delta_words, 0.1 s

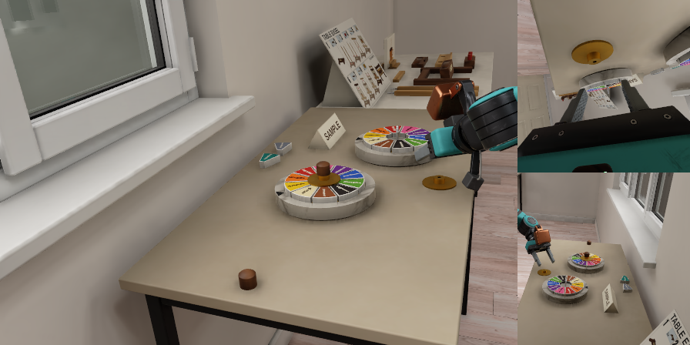R 320 383 935, -17 54 82, -98 -2 -19, 62. Camera 447, -4 38 92, 99 10 0

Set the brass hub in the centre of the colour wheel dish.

R right 4 down 24 near 11 tipnear 1 ccw 2 tipright 2
